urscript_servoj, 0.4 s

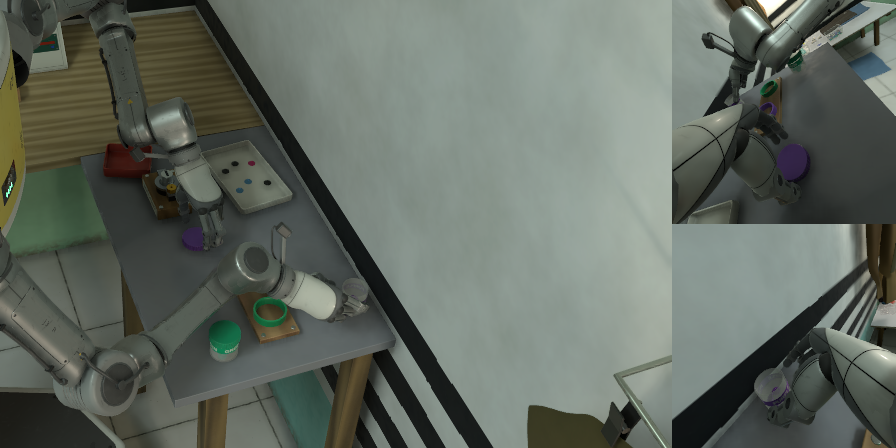R joints 28 7 -52 77 -30 -58 138, 705 46 853, 57 56 -60, 71 -71 0, 44, tips 12 9 134, 17 91 135, 7 47 80, -11 43 71. L joints 23 73 -73 132 19 -35 38, 412 229 830, 0 0 -100, -64 77 0, 72, tips 11 -7 134, 25 -95 136, 7 -95 136, -11 -44 71. Torso joints 788. Camera 454 -1177 2162, 12 73 -67, 99 -6 12
servoj([0.4960, 0.1217, -0.9047, 1.3465, -0.5322, -1.0067, 2.4076]) # right
rq_move(146) # right
set_thumb([0.012, 0.009, 0.134]) # right
set_index([0.017, 0.091, 0.135]) # right
set_middle([0.007, 0.047, 0.080]) # right
set_ring([-0.011, 0.043, 0.071]) # right
servoj([0.4072, 1.2736, -1.2750, 2.3088, 0.3262, -0.6087, 0.6556]) # left
rq_move(78) # left
set_thumb([0.011, -0.007, 0.134]) # left
set_index([0.025, -0.095, 0.136]) # left
set_middle([0.007, -0.095, 0.136]) # left
set_ring([-0.011, -0.044, 0.071]) # left
set_torso([0.788])

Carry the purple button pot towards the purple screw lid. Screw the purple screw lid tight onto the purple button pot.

servoj([0.5236, 0.0725, -0.9065, 1.1858, -0.5834, -0.9213, 2.4865]) # right
rq_move(155) # right
set_thumb([0.012, 0.011, 0.134]) # right
set_index([0.017, 0.089, 0.135]) # right
set_middle([0.007, 0.047, 0.081]) # right
set_ring([-0.011, 0.043, 0.072]) # right
servoj([0.3880, 1.2502, -1.2744, 2.2794, 0.3059, -0.5999, 0.6512]) # left
rq_move(77) # left
set_thumb([0.012, -0.007, 0.134]) # left
set_middle([0.006, -0.095, 0.135]) # left
